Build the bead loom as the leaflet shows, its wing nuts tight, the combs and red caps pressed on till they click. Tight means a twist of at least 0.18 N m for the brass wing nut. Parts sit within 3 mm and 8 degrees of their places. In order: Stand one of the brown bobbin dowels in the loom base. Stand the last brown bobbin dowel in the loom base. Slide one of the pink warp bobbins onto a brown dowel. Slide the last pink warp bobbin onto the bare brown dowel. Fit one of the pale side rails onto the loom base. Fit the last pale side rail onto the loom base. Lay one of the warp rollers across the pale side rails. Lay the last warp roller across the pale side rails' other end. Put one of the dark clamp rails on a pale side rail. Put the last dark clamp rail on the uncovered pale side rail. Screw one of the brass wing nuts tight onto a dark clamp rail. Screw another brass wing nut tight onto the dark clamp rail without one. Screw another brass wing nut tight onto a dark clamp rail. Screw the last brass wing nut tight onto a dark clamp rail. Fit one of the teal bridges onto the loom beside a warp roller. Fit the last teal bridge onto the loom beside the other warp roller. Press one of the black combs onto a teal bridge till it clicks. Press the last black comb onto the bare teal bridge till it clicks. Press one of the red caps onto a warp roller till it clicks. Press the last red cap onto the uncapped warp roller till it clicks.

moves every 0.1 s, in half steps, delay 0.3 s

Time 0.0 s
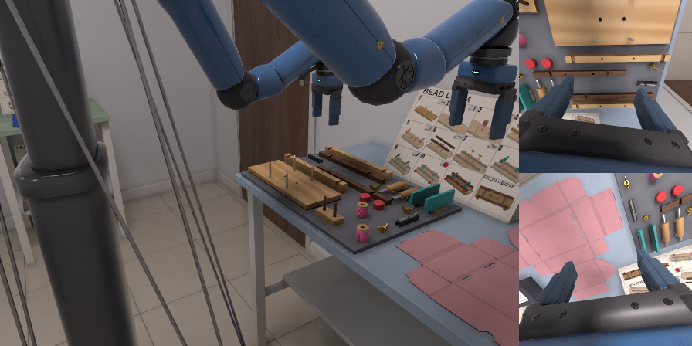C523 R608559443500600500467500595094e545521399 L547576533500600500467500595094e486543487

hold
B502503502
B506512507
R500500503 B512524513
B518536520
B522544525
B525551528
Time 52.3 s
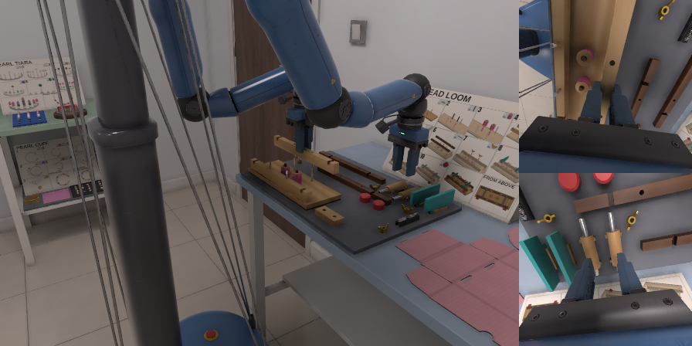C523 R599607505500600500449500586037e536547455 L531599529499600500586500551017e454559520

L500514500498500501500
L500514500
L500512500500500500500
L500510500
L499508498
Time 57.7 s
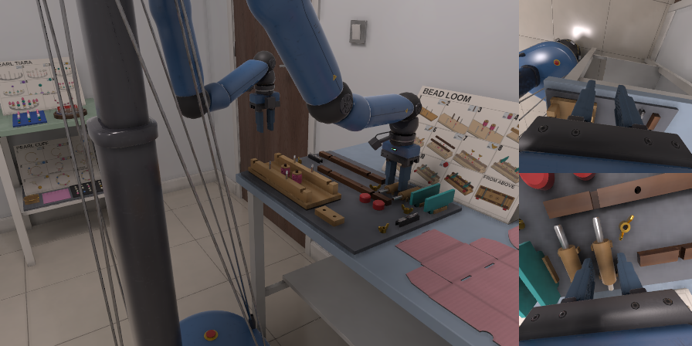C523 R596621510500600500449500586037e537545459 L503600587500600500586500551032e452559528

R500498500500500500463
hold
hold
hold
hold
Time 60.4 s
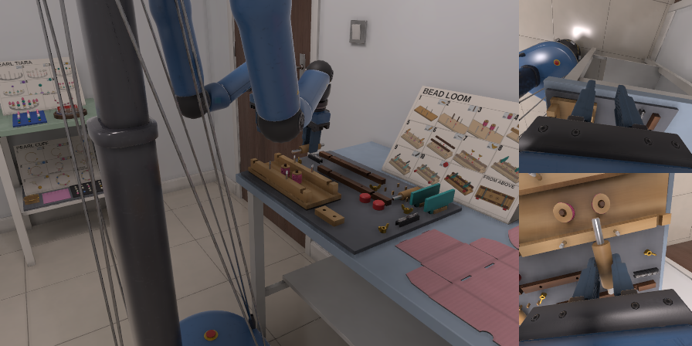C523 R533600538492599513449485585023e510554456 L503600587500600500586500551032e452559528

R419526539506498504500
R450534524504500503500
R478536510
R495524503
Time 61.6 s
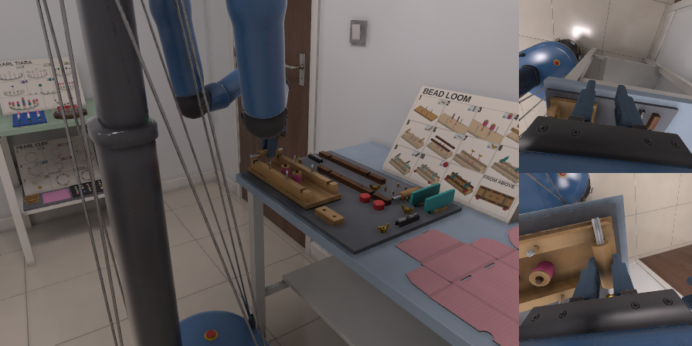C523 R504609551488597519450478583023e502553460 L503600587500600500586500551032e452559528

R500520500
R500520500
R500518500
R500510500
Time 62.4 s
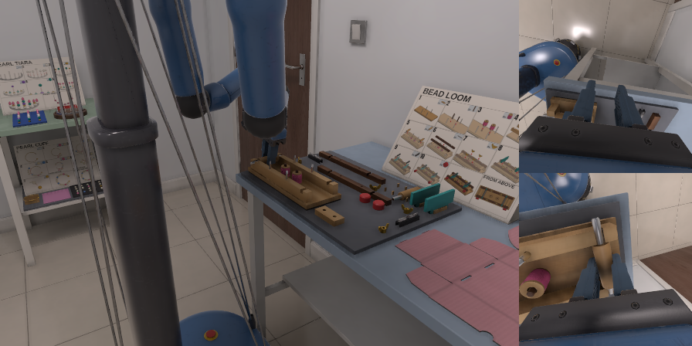C523 R504615551488597519450477583023e503553460 L503600586500600500586500551032e452559528

R500500500
R500498500
R500478500
R502456499
R506446495
R517446489
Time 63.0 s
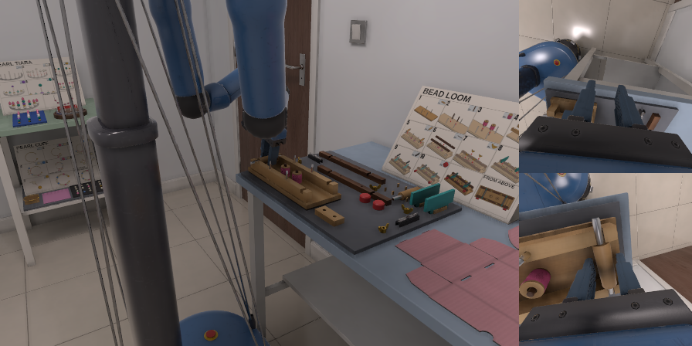C523 R504614551488597519450477583037e503553460 L503600587500600500586500551032e452559528

R544460476497500499500
R572480461494500496500 L500500500
R588496453494500496500
R592506451494500496500
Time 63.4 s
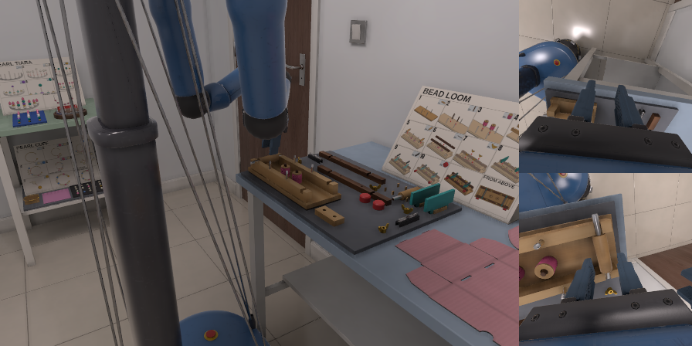C523 R508602549488597519450477583037e504554459 L503600587500600500586500551032e452559528

R594512450494500496500
R594512450494500496500
R593514448494500496500
R591514449494500496500
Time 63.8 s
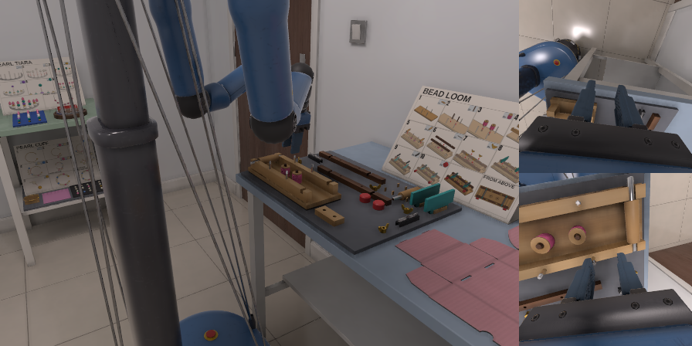C523 R527602539491598515449482584037e509555454 L503600587500600500586500551032e452559528

R594514450496502495500
R594512450496502495500
R594514450494500496500
R594512450493500495500
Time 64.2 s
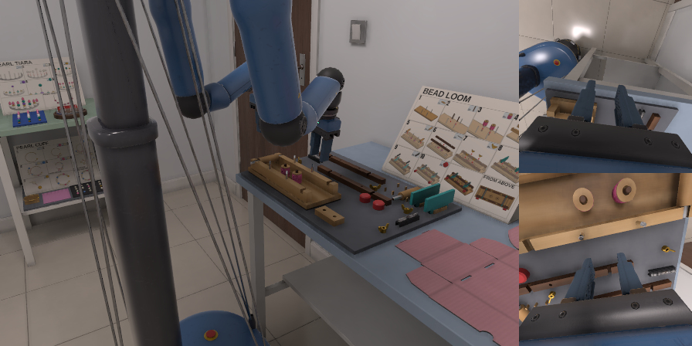C523 R545605529493599511449486585037e512555452 L503600587500600500586500551032e452559528

R594512450493500495500
R594514450494500496500
R594512450496500495500
R592514451496500495500
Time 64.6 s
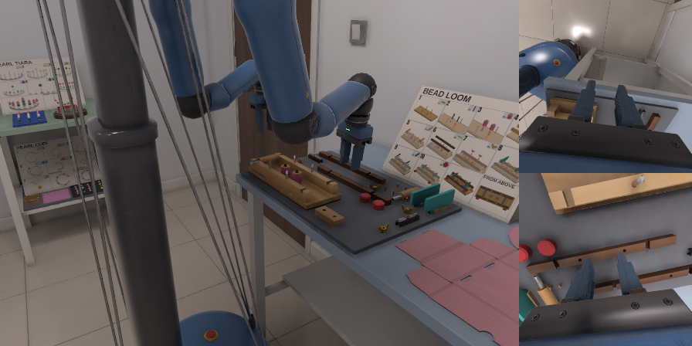C523 R569608516496600507449492586037e521554451 L503600587500600500586500551032e452559528

R590516452494500496500
R585516455494500496500
R563516465496502495500
R541516478
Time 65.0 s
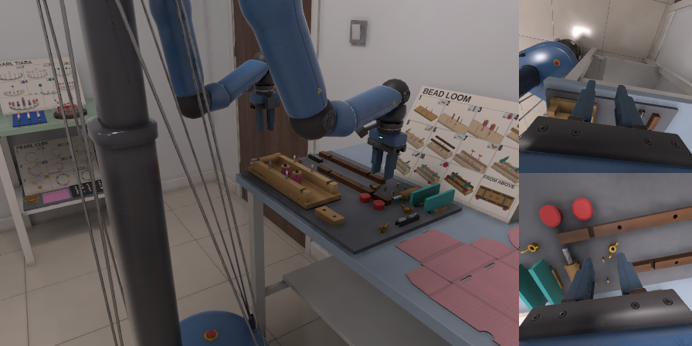C523 R590612505498600503449496586037e531550452 L503600587500600500586500551032e452559528

R518510491
hold
hold
hold
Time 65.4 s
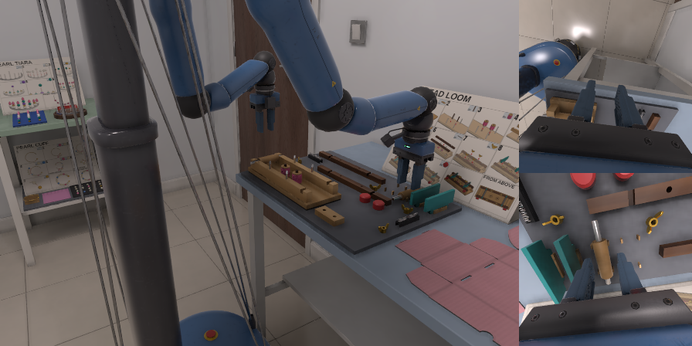C523 R602615499499600501449499586037e537547453 L503600587500600500586500551032e452559528

R500500500
R500508500
R500522500
R500530500
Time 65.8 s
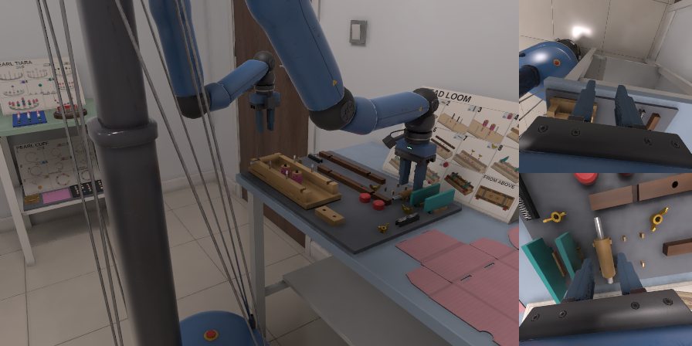C523 R602615499500600501449500586037e537547453 L503600587500600500586500551032e452559528

R501528502
R501520502
R500510500
hold
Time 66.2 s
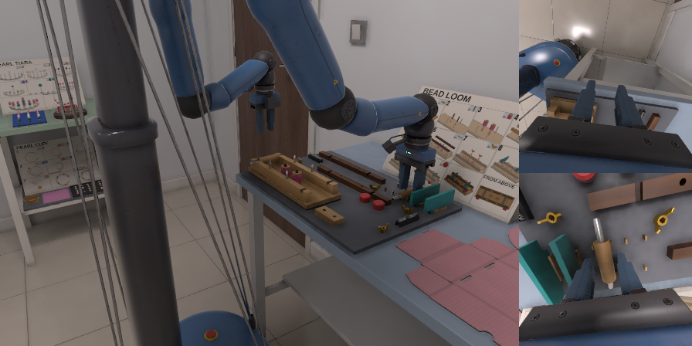C523 R602620499500600500449500586037e538547453 L503600587500600500586500551032e452559528

hold
R500498500500500500463
hold
hold
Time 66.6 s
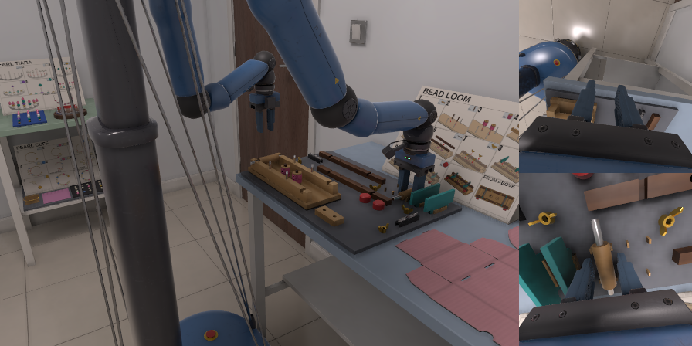C523 R602622499500600501449500586037e538546454 L503600587500600500586500551032e452559528

hold
hold
hold
hold
hold
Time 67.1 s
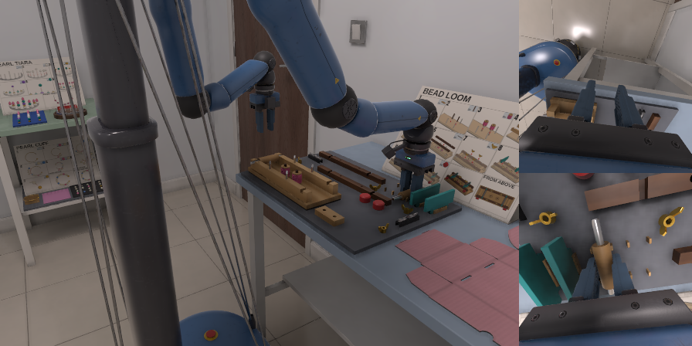C523 R602622499500600500449500586023e538546454 L503600587500600500586500551032e452559528

R500478500
R496458500
R484456499
R465464497
R436470496
R409478495
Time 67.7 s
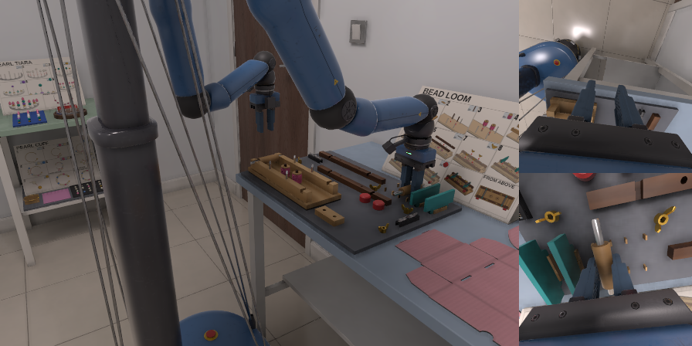C523 R602617499500600501449499586023e536548452 L503600587500600500586500551032e452559528

R397484494
R393488494
R391490495
R391490495
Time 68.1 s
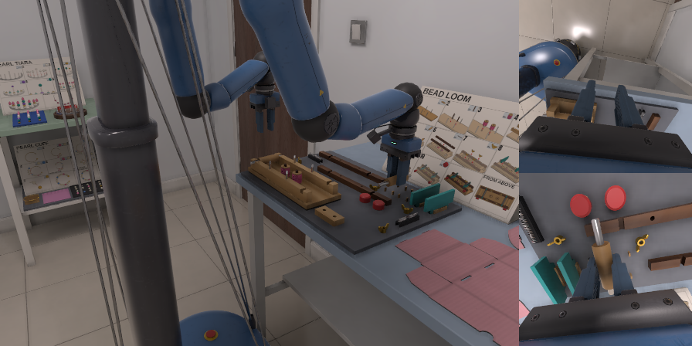C523 R589611498500600501449500586023e526553448 L503600587500600500586500551032e452559528

R394492496500498500500
R393492494
R397494494
R406500494
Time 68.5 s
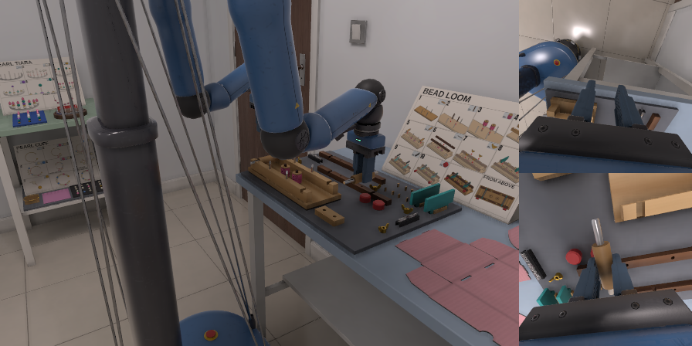C523 R562608497501600500449500586023e507559436 L503600587500600500586500551032e452559528

R432508497
R460512499
R480510501
hold
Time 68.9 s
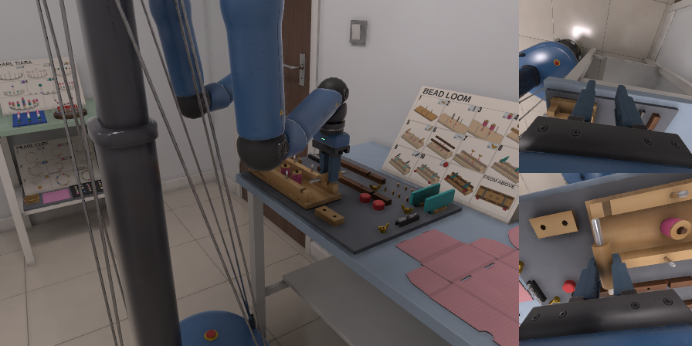C523 R543607496501600500449500586023e500560428 L503600587500600500586500551032e452559528

hold
hold
R500506500
R500514500
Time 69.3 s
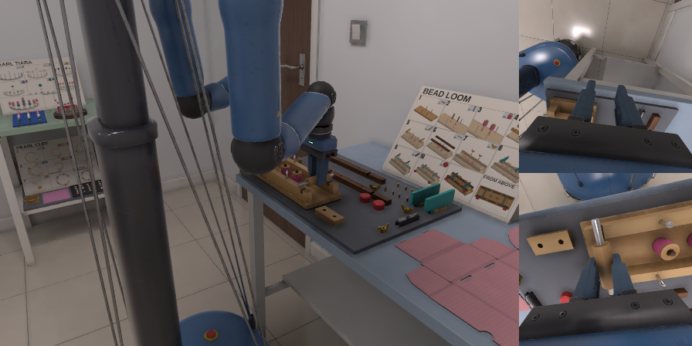C523 R537609495501600500449500586023e498560426 L503600587500600500586500551032e452559528

R500518500
R500520500
R500520500
R500518500
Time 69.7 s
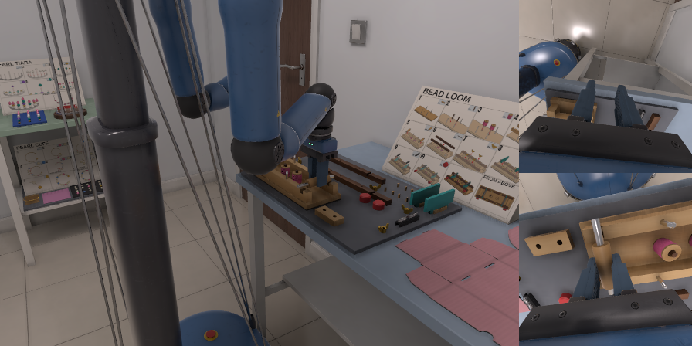C523 R537611496501600500449500586023e498560426 L503600587500600500586500551032e452559528

hold
R500504500
R500504500501502502500
hold
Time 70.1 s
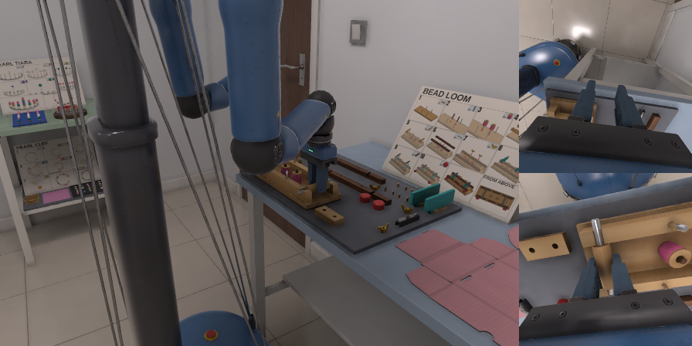C523 R537615496500600500449500586023e498560426 L503600587500600500586500551032e452559528

R500504500500500500500
R500504500500500500514 L502498499
L506490495
R500502500 L515482484
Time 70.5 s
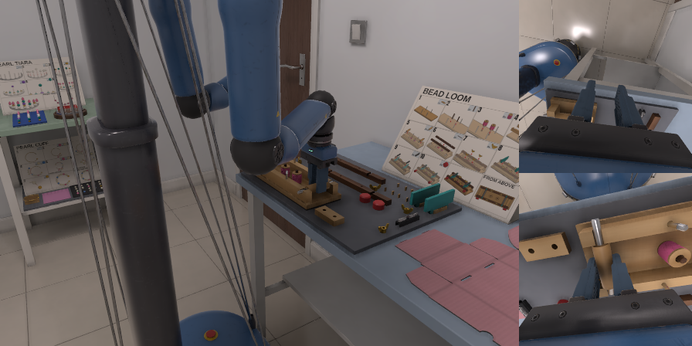C523 R537615496500600501449499586023e498560425 L503600587500600500586500551032e452559528

L534488464
R500498500 L554500445
R499480498 L564510434
R502462499 L565516428
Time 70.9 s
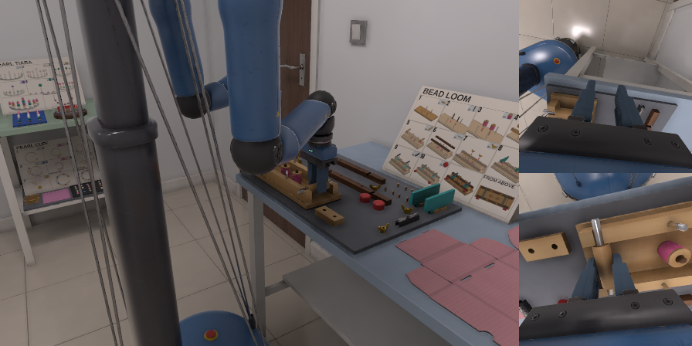C523 R537615496500600501449499586037e498560425 L507597582500600500586500551032e452559528

R504456498 L567520428
R512458497500502500485 L567522428
R535468490500510500500 L569522427
R562480481500518500500 L570522428
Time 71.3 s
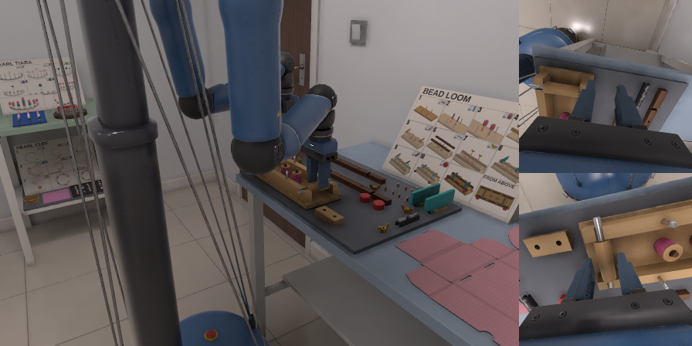C523 R538610496500600501449499586037e498560426 L519600569499600500586500551032e454559526

R582490476498522501500 L570522428
R592496474498524501500 L570522428
R595502472500526500500 L569522427
R595504472499526498500 L569520427
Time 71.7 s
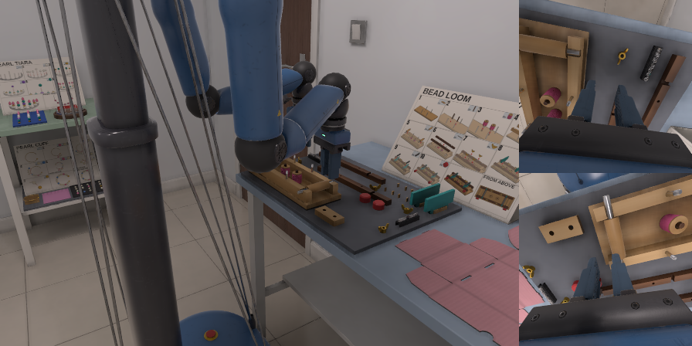C523 R547604493500600501457499590022e500560428 L534605553499600500586500551032e459558525

R593502473497526499500 L570520428
R593502473499526498500 L568522429
R595504472499524498500 L566524430
R595504472499524498500 L561524437
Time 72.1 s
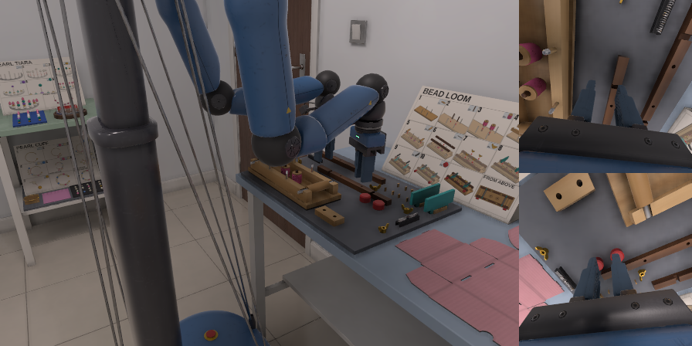C523 R571604486499600501478499598022e510559436 L551611535499600500586500551032e473555523

R592506473499524498500 L546524453
R584508475500522500500 L530520470
R562510481500518500500 L514510487
R537512489499512498500 L503502496
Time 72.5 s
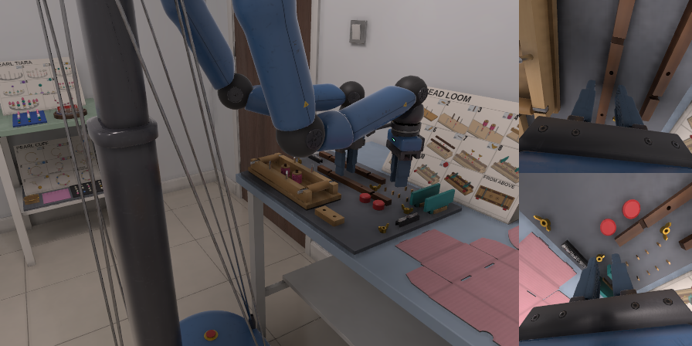C523 R592605480500600500497500600022e523556440 L564616521499600500586500551032e485550520

R515508495
R504502498
hold
hold
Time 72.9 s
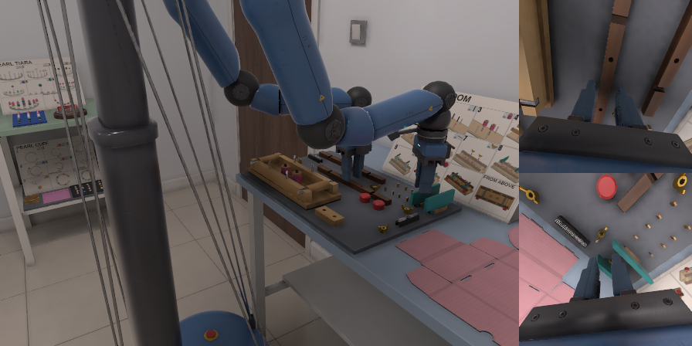C523 R602608477499600500507500600022e530553441 L566618519500600500586500551032e487549519

L500512500
L500522500502498499500
L498522501
L500520500500500500500
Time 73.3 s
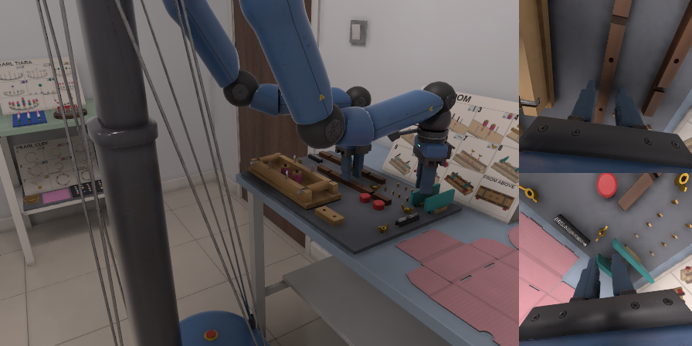C523 R602608476500600500507500600022e530553441 L566619519500600500586500551032e487549519

L500512500
hold
hold
L497500499500500500468
